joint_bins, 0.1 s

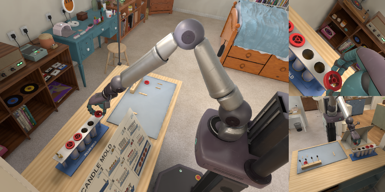R joints 8 46 17 92 -35 7 20, 653 68 195, 0 0 -100, 98 21 0, 36, tips 15 20 124, 24 71 126, 7 71 125, -10 43 56, -22 42 51. Torso joints 859. Base. Camera 279 539 891, 20 -69 -70, -93 -35 8

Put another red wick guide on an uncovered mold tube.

128 138 139 116 120 134 124 56 128 128 128 128 128 128 128 128 128 128 128 128 128 128 128 128 128 128 128
